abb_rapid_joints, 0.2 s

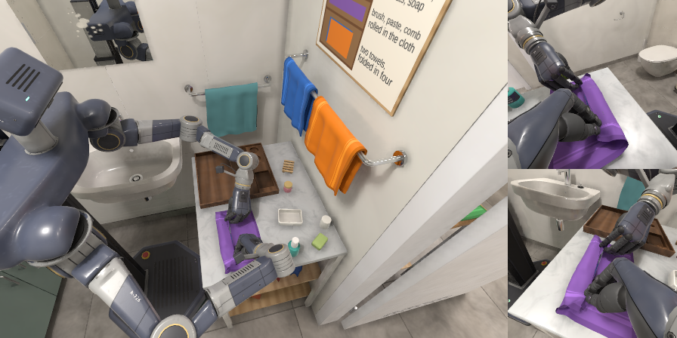R joints 43 71 -87 63 116 -94 -62, 443 -187 29, -45 0 -89, 0 100 0, 0, tips 12 43 124, 20 49 125, 4 50 126, -13 50 122, -29 51 110. L joints 16 70 -83 62 114 -77 -41, 437 -39 38, -46 -1 -89, 0 100 0, 0, tips 13 -40 126, 22 -49 125, 3 -50 127, -13 -49 122, -28 -51 110. Torso joints 510. Base. Camera 429 -530 850, 15 66 -74, 97 -23 -1
T_ROB_R: MoveAbsJ [43.2,71.4,-87.2,62.6,115.7,-93.5,-62.2], vmax, fine, tool0;
T_ROB_R: g_MoveTo 0.0;
T_ROB_R: Set_thumb [12.2,42.7,124.3];
T_ROB_R: Set_index [20.1,48.8,125.0];
T_ROB_R: Set_middle [3.7,49.6,125.7];
T_ROB_R: Set_ring [-12.9,49.5,122.0];
T_ROB_R: Set_little [-28.6,51.5,110.0];
T_ROB_L: MoveAbsJ [15.7,70.4,-83.4,62.2,114.0,-76.8,-41.4], vmax, fine, tool0;
T_ROB_L: g_MoveTo 0.0;
T_ROB_L: Set_thumb [13.4,-40.2,125.9];
T_ROB_L: Set_index [22.5,-48.8,125.2];
T_ROB_L: Set_middle [3.3,-50.5,126.6];
T_ROB_L: Set_ring [-12.8,-49.3,122.3];
T_ROB_L: Set_little [-28.2,-51.5,109.9];
Set_torso [509.6];
Set_base [0.0,0.0,0.0];

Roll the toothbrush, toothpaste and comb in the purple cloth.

T_ROB_R: MoveAbsJ [43.4,71.5,-87.1,62.3,115.7,-93.9,-62.6], vmax, fine, tool0;
T_ROB_R: g_MoveTo 33.7;
T_ROB_R: Set_thumb [15.3,20.0,124.3];
T_ROB_R: Set_index [21.0,73.5,125.9];
T_ROB_R: Set_middle [3.3,72.7,125.2];
T_ROB_R: Set_ring [-13.4,74.0,123.0];
T_ROB_R: Set_little [-28.7,75.7,110.1];
T_ROB_L: MoveAbsJ [16.5,70.0,-83.7,62.7,113.4,-76.8,-41.8], vmax, fine, tool0;
T_ROB_L: g_MoveTo 35.8;
T_ROB_L: Set_thumb [15.3,-19.0,124.9];
T_ROB_L: Set_index [22.0,-74.4,125.7];
T_ROB_L: Set_middle [3.8,-75.4,125.5];
T_ROB_L: Set_ring [-13.9,-73.7,122.3];
T_ROB_L: Set_little [-28.5,-76.0,109.5];
